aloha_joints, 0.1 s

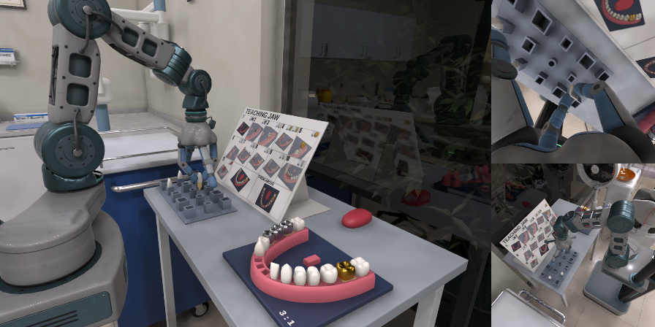R joints -73 60 5 120 0 55 107, 416 230 97, 0 0 -100, -6 -100 0, 160, tips 0 -126 136, 15 0 159, 0 125 137, -13 0 159. Torso joints 590. Base. Camera 142 -542 383, 46 83 -30, 87 -49 0
[-1.272, 1.048, 0.088, 2.095, -0.004, 0.953, 1.860, 1.00, 0.000, -0.126, 0.136, 0.015, 0.000, 0.159, 0.000, 0.125, 0.137, -0.013, 0.000, 0.159, 0.590, 0.000, 0.000, 0.000]

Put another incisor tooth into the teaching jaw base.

[-1.217, 1.101, 0.007, 2.138, -0.006, 0.992, 1.736, 1.00, 0.000, -0.126, 0.136, 0.003, 0.000, 0.155, 0.000, 0.125, 0.136, -0.001, 0.000, 0.153, 0.590, 0.000, 0.000, 0.000]
